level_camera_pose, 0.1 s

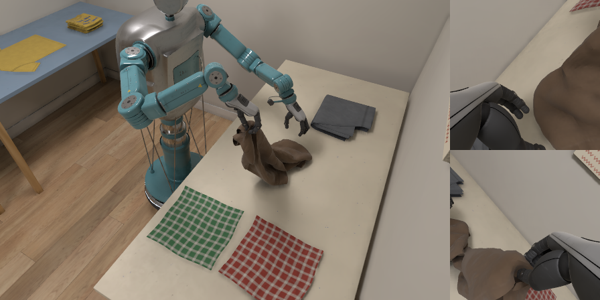R 76 731 841, 0 100 1, 94 0 -34, 0, tips 16 53 121, 21 70 124, 4 66 124. L 322 984 1120, -2 100 1, -78 -3 63, 57, tips 15 -11 124, 21 -83 126, 4 -83 125. Base. Camera 1852, 0 71 71, 100 0 0
R519683460500600501594500466000t500500500i500500500m500500500 L580746530498600501422497563057t500500500i500500500m500500500 B500500500

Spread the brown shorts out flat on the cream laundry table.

Rt503520488i500485496m500494498 L579751527500600500423500563057
